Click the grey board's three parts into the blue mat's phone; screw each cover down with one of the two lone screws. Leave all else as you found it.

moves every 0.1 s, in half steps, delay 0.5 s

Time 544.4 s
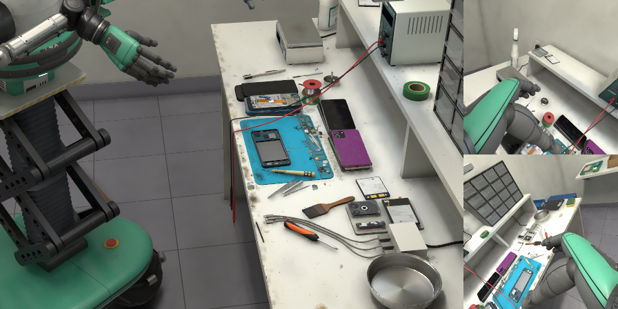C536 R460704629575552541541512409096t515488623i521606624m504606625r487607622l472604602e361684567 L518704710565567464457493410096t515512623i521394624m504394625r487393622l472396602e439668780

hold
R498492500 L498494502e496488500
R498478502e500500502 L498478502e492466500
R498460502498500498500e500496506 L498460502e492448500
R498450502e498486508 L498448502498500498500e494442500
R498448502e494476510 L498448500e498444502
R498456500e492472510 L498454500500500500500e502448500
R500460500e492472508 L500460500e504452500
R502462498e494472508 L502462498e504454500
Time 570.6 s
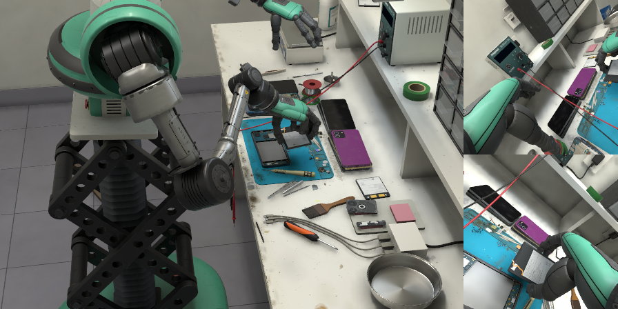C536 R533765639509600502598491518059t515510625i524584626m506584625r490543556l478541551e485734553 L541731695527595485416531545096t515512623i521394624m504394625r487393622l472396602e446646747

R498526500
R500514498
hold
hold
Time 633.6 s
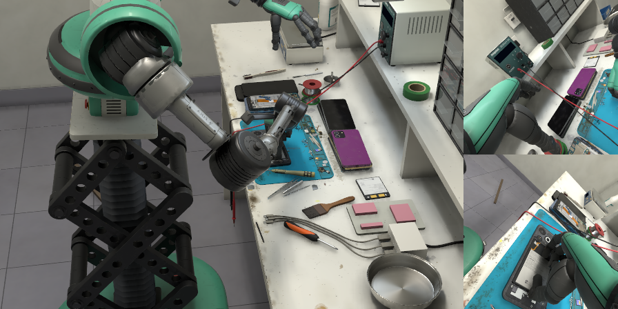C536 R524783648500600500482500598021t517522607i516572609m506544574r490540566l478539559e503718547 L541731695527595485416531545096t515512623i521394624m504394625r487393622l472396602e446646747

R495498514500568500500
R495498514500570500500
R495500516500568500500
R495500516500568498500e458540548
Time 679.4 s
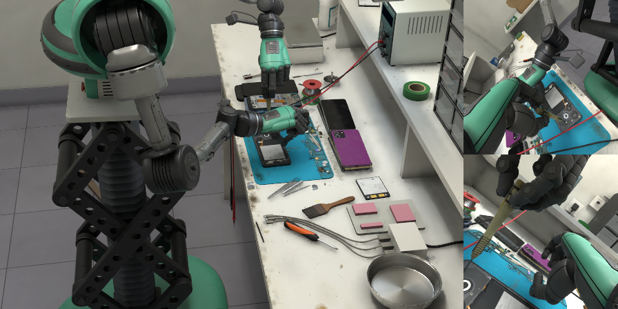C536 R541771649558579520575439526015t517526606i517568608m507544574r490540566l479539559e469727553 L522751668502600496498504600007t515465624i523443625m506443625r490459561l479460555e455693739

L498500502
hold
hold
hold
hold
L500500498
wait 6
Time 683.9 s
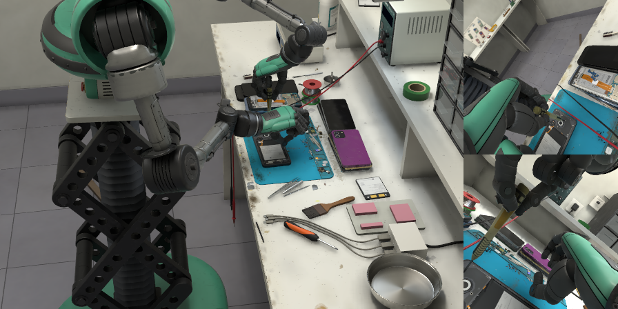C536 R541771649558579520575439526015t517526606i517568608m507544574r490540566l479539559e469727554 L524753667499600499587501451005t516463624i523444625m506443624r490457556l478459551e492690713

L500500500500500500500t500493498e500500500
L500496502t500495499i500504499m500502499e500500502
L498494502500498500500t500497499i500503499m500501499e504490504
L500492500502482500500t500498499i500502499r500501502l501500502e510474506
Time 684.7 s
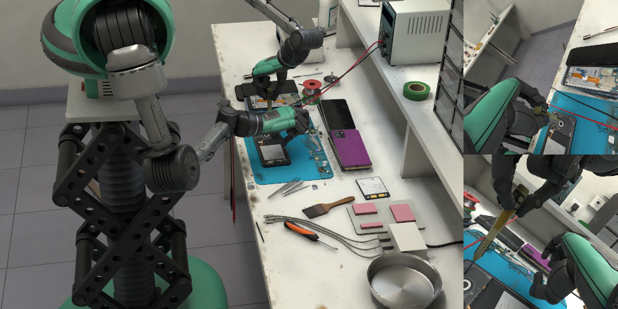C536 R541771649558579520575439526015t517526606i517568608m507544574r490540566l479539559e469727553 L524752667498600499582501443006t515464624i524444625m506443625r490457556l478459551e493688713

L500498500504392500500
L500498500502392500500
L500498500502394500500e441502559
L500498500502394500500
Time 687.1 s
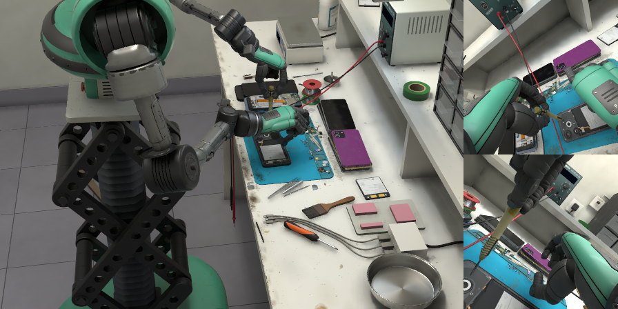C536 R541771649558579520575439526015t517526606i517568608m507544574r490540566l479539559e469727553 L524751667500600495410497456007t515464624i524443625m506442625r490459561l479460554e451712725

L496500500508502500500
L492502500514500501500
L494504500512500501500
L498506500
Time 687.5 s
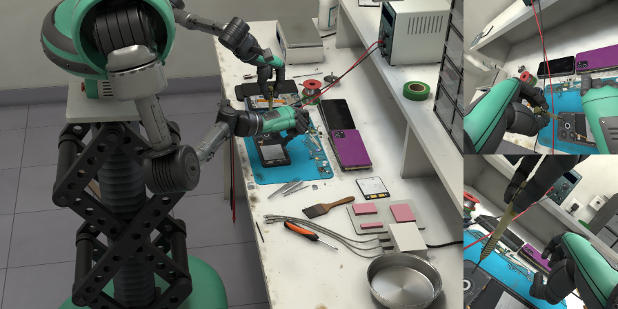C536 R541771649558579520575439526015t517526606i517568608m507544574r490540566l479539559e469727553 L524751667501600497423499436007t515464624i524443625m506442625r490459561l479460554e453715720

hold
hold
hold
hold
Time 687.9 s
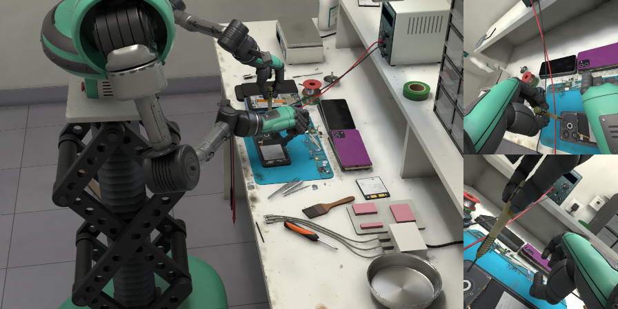C536 R541771649558579520575439526015t517526606i517568608m507544574r490540566l479539559e469727553 L523752667501600503423502436007t515464624i524443625m506442625r490459561l479460554e454716719

hold
hold
hold
hold
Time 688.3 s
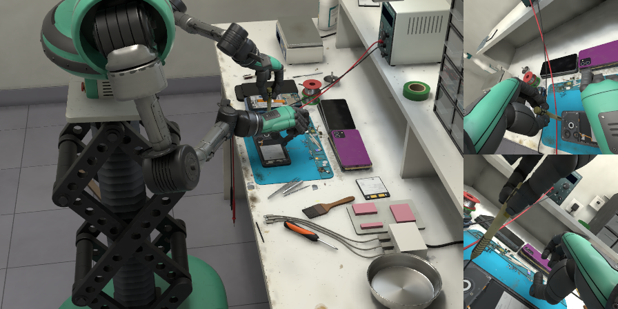C536 R541771649558579520575439526015t517526606i517568608m507544574r490540566l479539559e469727553 L523752667501600504423503437007t515464624i524443625m506442625r490459561l479460554e454716719

hold
L500498498
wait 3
L500502500
hold
hold
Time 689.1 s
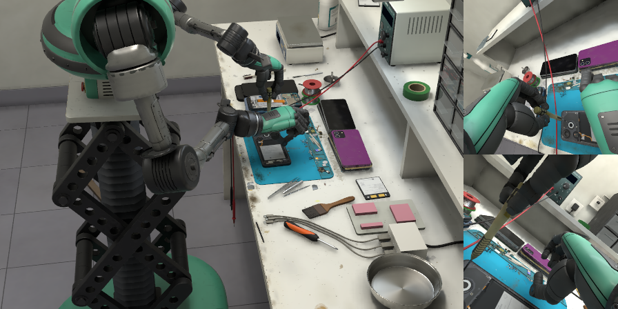C536 R541771649558579520575439526015t517526606i517568608m507544574r490540566l479539559e469727553 L523752667501600504423503437007t515464624i524443625m506442625r490459561l479460554e454716719

hold
L500502500
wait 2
L498500500500504502500t501495499
L498500500500522502500t502490498i499504499m500504499r500499499
L500500502500544500500t502487496i498506498m500506498r500499498l500500499
L500502502500570500500t502489496m500505498r500499497l500499498
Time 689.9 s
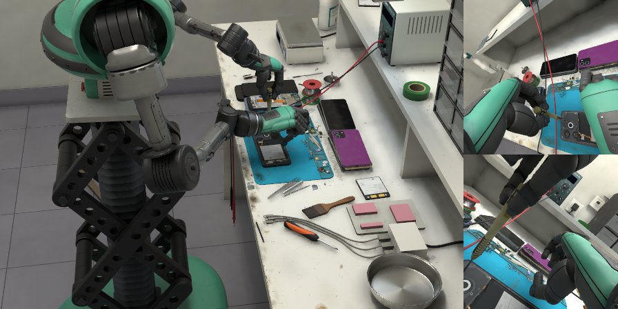C536 R541771649558579520575439526015t517526606i517568608m507544574r490540566l479539559e469727553 L523753667501600504423503437006t515464624i524444625m506442624r490459561l479460554e454716719

L500502502500590500500t501488496i498507498m500506497
L498502502498598500500t501489497r499499497l500499498
L498502502498600502500t501489496
L500502502500600502500t501488496m499505498
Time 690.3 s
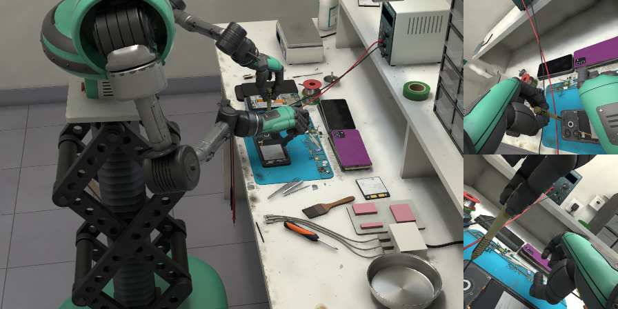C536 R541771649558579520575439526015t517526606i517568608m507544574r490540566l479539559e469727553 L523753667501600504413503450005t516463624i524443625m506443625r490458560l479460554e452713723

L500502504500598500500t501489496i499506498m499504498l500500499
L502502504498598500500
L504502506498598502500
L506502506498598502500
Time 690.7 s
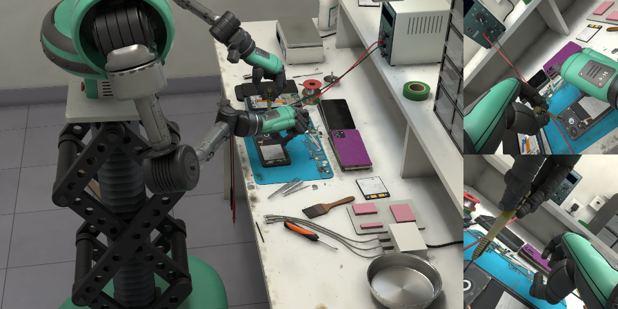C536 R541771649558579520575439526015t517526606i517568608m507544574r490540566l479539559e469727553 L522753667503600503402502517005t516463624i523444625m507443624r490457557l478458552e447697739

L504502502498596502500
L502502498498582500500
L500502498498562500500
L500502498498534502500t500488496i499507497m500505498
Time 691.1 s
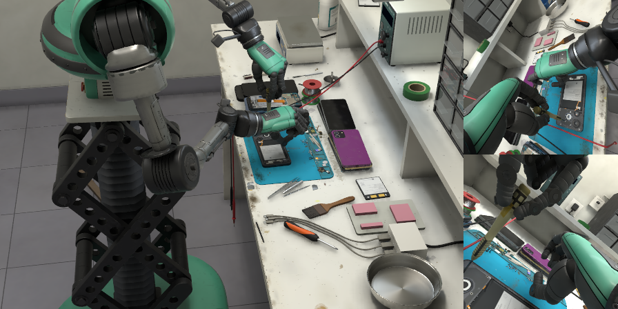C536 R541771649558579520575439526015t517526606i517568608m507544574r490540566l479539559e469727553 L522753667503600501438502578005t516463624i523444625m506443624r490457556l478458551e449685745

L500502500500512502500
hold
hold
hold
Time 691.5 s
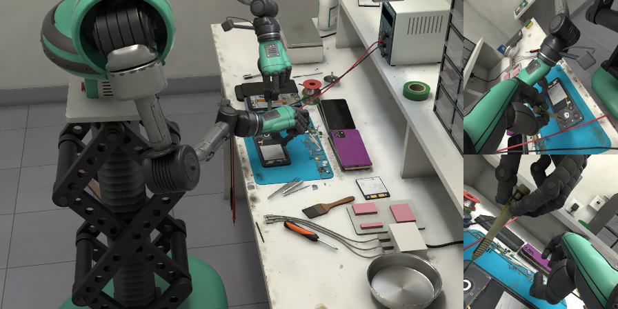C536 R541771649558579520575439526015t517526606i517568608m507544574r490540566l479539559e469727553 L523753667503600497492503600005t516463624i523443625m506443624r490457556l478458551e457687742

L500498500
hold
Lt501491497i498506498m500504498
Lt501493498i498505499
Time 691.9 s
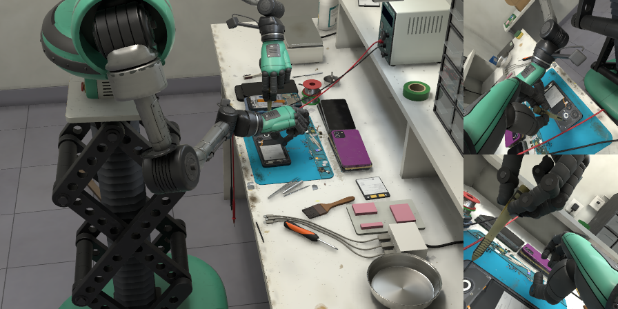C536 R541771649558579520575439526015t517526606i517568608m507544574r490540566l479539559e469727553 L523753667503600497497503600004t515463624i524444625m506443624r490457556l478458551e459687741

hold
Li499505498
Lm500503499
hold
hold
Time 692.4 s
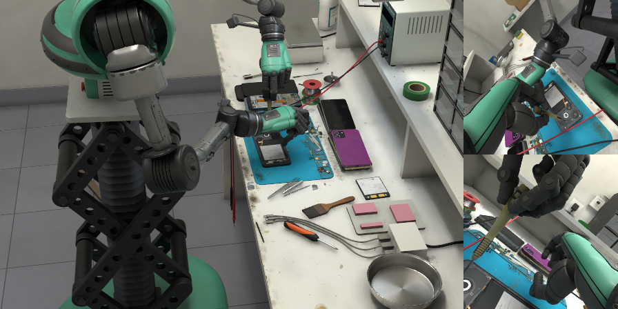C536 R541771649558579520575439526015t517526606i517568608m507544574r490540566l479539559e469727553 L523752667503600497497503600005t515463624i524444625m506443624r490457556l478458551e459687741

hold
hold
hold
L500500504
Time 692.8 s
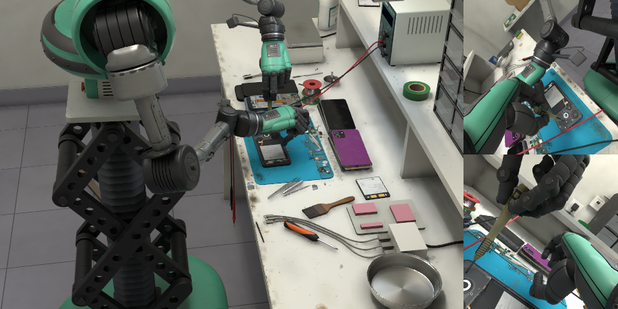C536 R541771649558579520575439526015t517526606i517568608m507544574r490540566l479539559e469727553 L523752667503600497497503600005t515463624i523444625m506443624r490457556l478458551e459687741

hold
L500500504
hold
hold
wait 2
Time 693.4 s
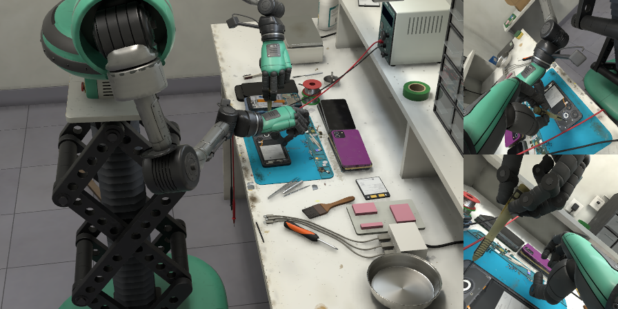C536 R541771649558579520575439526015t517526606i517568608m507544574r490540566l479539559e469727553 L523752668503600497497503600005t515463624i523444625m506443624r490457556l478458551e458687741

hold
hold
L500498498
hold
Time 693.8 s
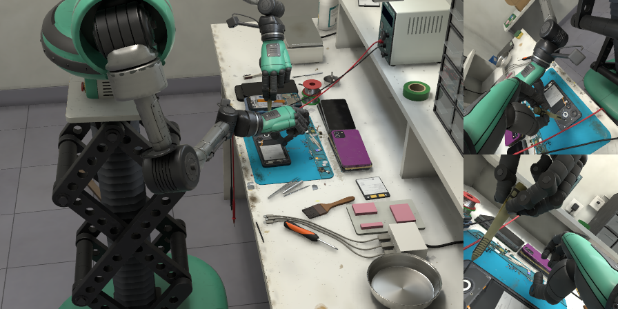C536 R541771649558579520575439526015t517526606i517568608m507544574r490540566l479539559e469727553 L523753668503600497497503600005t515463624i523444625m506443624r490457556l478458551e458687741

hold
L500500500
hold
hold
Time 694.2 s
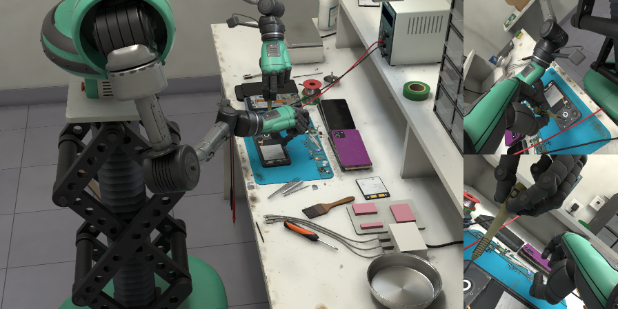C536 R541771649558579520575439526015t517526606i517568608m507544574r490540566l479539559e469727553 L523753668502600497497503600005t515463624i523444625m506443624r490457556l478458551e458687741

hold
hold
hold
hold
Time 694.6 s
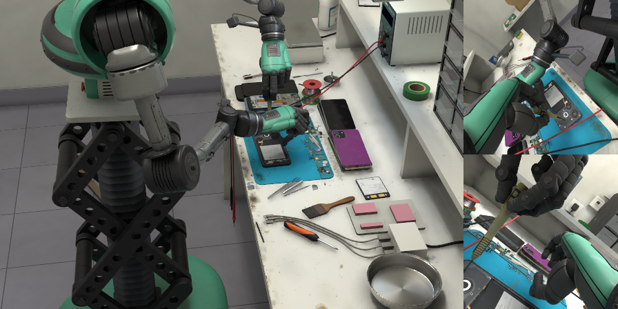C536 R541771649558579520575439526015t517526606i517568608m507544574r490540566l479539559e469727553 L523752668503600497497503600005t515463624i523444625m506443624r490457556l478458551e458687741

Lt500492497
L500502500
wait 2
L500498500t500490497i499506498m500504498
L500496500t500492498i499505499
L500496502
Li499505498
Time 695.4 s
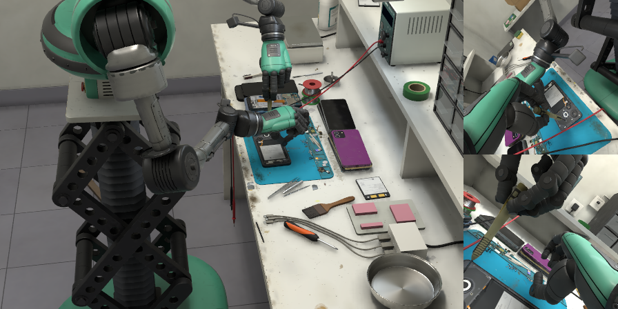C536 R541771649558579520575439526015t517526606i517568608m507544574r490540566l479539559e469727553 L523753668503600497497503600005t515463624i523444625m506443624r490457556l478458551e459687741

Lm500503499
hold
L500500500
hold
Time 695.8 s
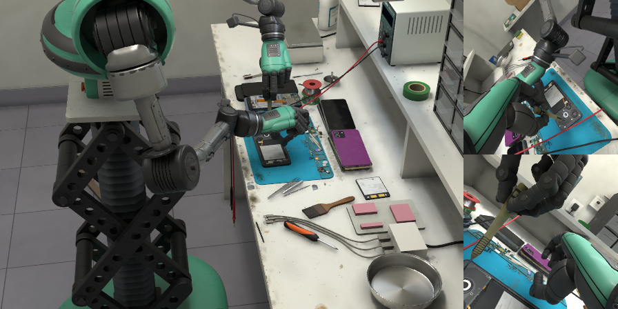C536 R541771649558579520575439526015t517526606i517568608m507544574r490540566l479539559e469727553 L523752668502600497497503600005t515463624i524444625m506443624r490457556l478458551e458687741

hold
hold
hold
hold
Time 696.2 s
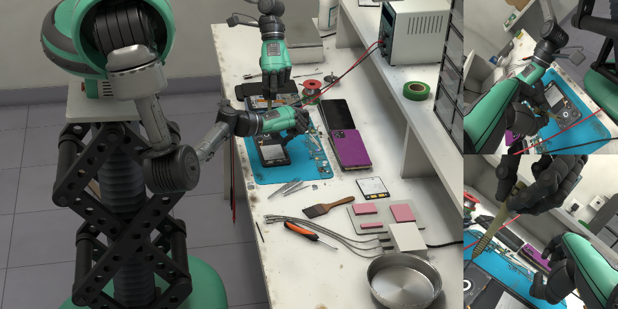C536 R541771649558579520575439526015t517526606i517568608m507544574r490540566l479539559e469727553 L523752668503600497497503600005t515464624i524444625m506443625r490457556l478458551e458687741

L500500498
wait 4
L502500500t502492498i499504499
hold
hold
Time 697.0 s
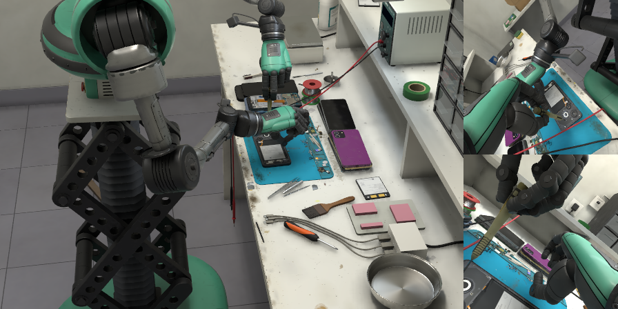C536 R541771649558579520575439526015t517526606i517568608m507544574r490540566l479539559e469727553 L523752668503600497497503600005t515464624i524444625m506443625r490457556l478458551e458687741

hold
Lt501494498
hold
Lt500495498i499504498m500503499
Lm500502499l501500501
Li499503499r500500501
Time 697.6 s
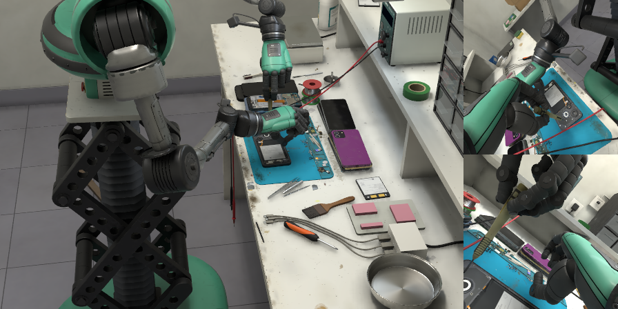C536 R541771649558579520575439526015t517526606i517568608m507544574r490540566l479539559e469727553 L523752668503600497497503600005t515463624i524444625m506443625r490457556l478458551e459687741

Lt501492498i499504499m500503499
Lr500500499
Li499505498l500500499
Lm500504498
hold
Lt501493498i499504499
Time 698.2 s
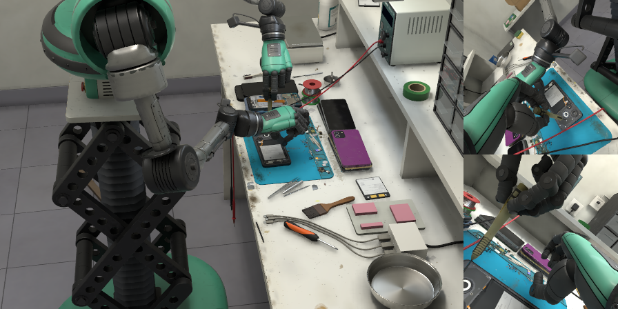C536 R541771649558579520575439526015t517526606i517568608m507544574r490540566l479539559e469727553 L523752668503600497497503600006t515464624i524444625m506443625r490457557l478458551e459687741

Lm500503499
hold
hold
hold
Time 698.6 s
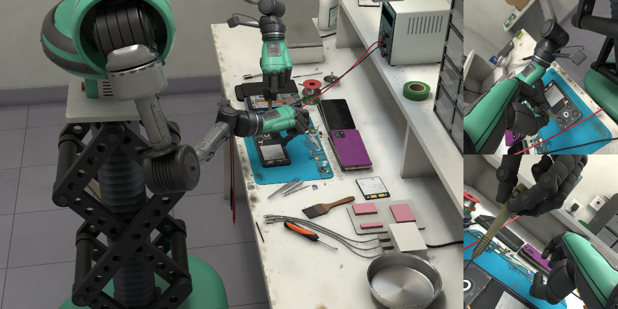C536 R541771649558579520575439526015t517526606i517568608m507544574r490540566l479539559e469727553 L523752668503600497497503600005t515464624i524444625m506443625r490457556l478458551e459687741

Lt501494498
Lm500502499r500500501l501500501
Li499504499
hold
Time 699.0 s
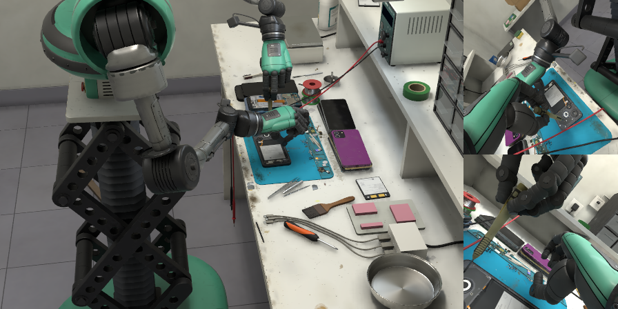C536 R541771649558579520575439526015t517526606i517568608m507544574r490540566l479539559e469727553 L523752668503600497497503600005t515464624i524444625m506443625r490457556l478458551e459687741

hold
L500496500
hold
L498498500
L494498498
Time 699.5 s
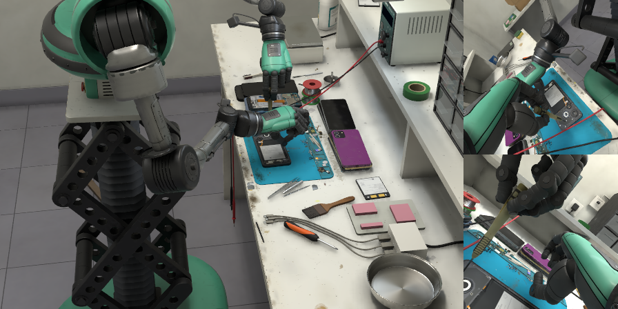C536 R541771649558579520575439526015t517526606i517568608m507544574r490540566l479539559e469727553 L523752668503600497497503600006t515464624i524444626m506442625r490457557l478458551e459687741

hold
L498500498
hold
L500500500
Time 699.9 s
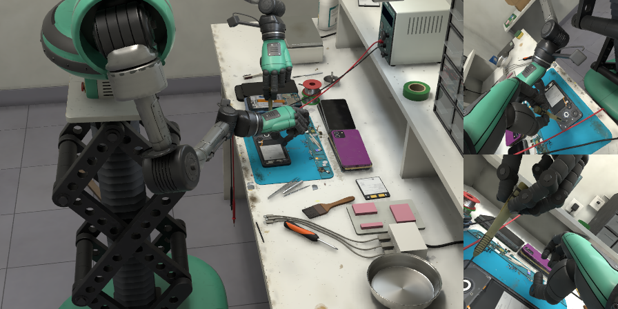C536 R541771649558579520575439526015t517526606i517568608m507544574r490540566l479539559e469727553 L523752668503600497497503600006t515464624i524444626m506442625r490457557l478458551e459687741

hold
hold
hold
hold
hold
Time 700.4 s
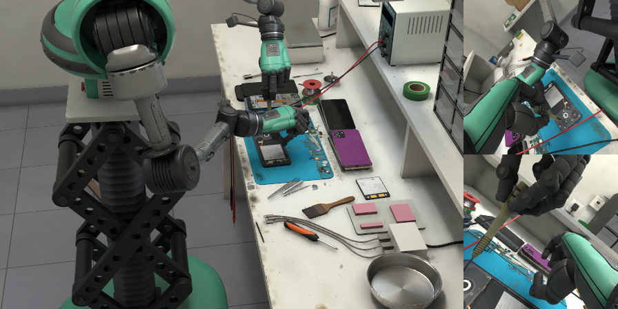C536 R541771649558579520575439526015t517526606i517568608m507544574r490540566l479539559e469727553 L523752668502600497497503600006t515464624i524444626m506442625r490457557l478458551e458687741

L498500498
L496500496
hold
hold
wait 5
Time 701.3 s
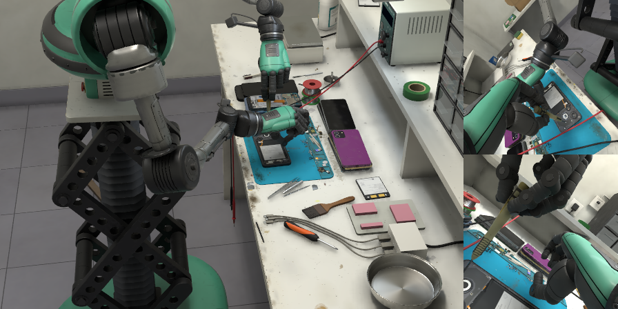C536 R541771649558579520575439526015t517526606i517568608m507544574r490540566l479539559e469727553 L522752667502600497497503600006t515464624i524444626m506442625r490457557l478458551e458687741

hold
hold
hold
L498500500
hold
L500502500
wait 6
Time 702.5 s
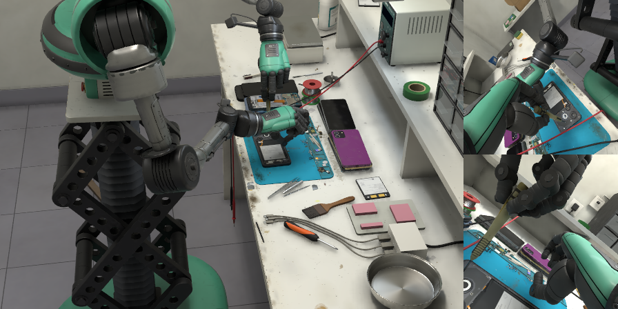C536 R541771649558579520575439526015t517526606i517568608m507544574r490540566l479539559e469727553 L522752667502600497497503600006t515464624i524444626m506442625r490457557l478458551e458687741

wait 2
L500500500500506500500
L500502500500524500500
L502504502500548500500
L504506502502572502500
L504506500502588502500i499505498m500503499
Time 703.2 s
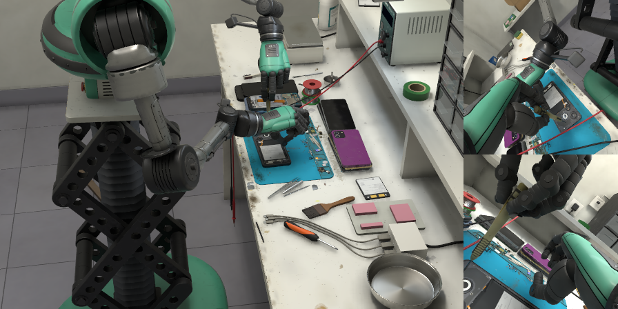C536 R541771649558579520575439526015t517526606i517568608m507544574r490540566l479539559e469727553 L522752667503600497497503600006t515464624i524444626m506442625r490457557l478458551e458687741

L504506500502596502500t501492498i499506498m500504499
L502504500502598502500t501490497i498506497m500504498
L502502498502598502500m500505498r500499499
L504502498502598502500m500504498l500500499
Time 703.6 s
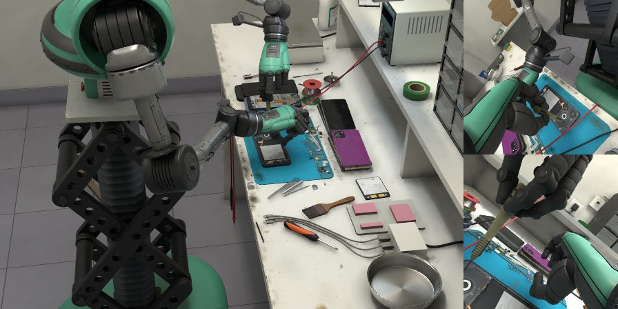C536 R540771649558579520575439526015t517526606i517568608m507544574r490540566l479539559e469727553 L522753668502600497530503595005t515463624i524444626m506443625r490457557l478458551e465690737

L504502498504598500500
L502502498504598500500t501489496i499506498m500505498
L502502498502598502500t501488496
L502502498502594502500
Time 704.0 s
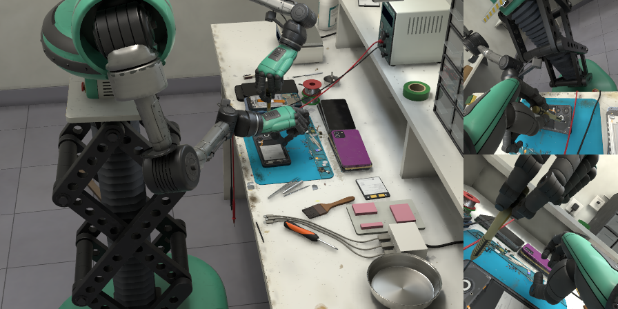C536 R541771649558579520575439526015t517526606i517568608m507544574r490540566l479539559e469727554 L523753668499600497585503553005t515463624i523444625m506443624r490457557l478458551e480693725

L502502498502578500500i499507498
L502502498502558500500
L500502500502530500500
hold
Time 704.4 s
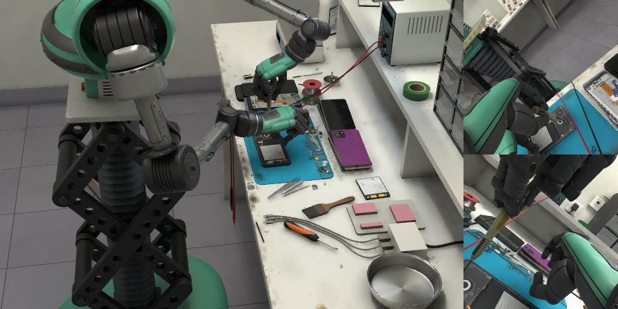C536 R541771649558579520575439526015t517526606i517568608m507544574r490540566l479539559e469727554 L523753667497600499599503483005t516463624i523444625m506443624r490457556l478458551e490692715

Lt500489497
L500502500500500500500
hold
Lt500491497i499505498m500504498e504490500
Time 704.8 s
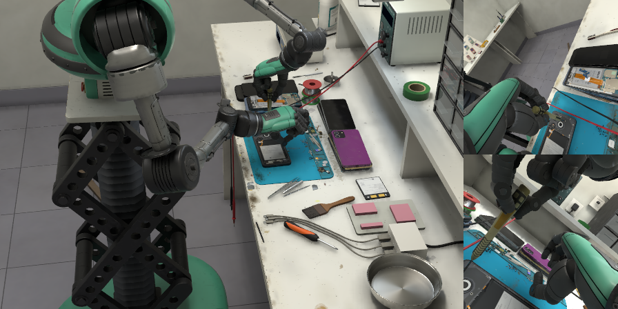C536 R541771649558579520575439526015t517526606i517568608m507544574r490540566l479539559e469727553 L524753667497600501583503444004t515463624i523445625m506443624r490457556l478458551e494689711

Lt501492497i499504498
hold
L500498500500500500500t500496499i500502499m500501500
L500496500r500501501l500500501
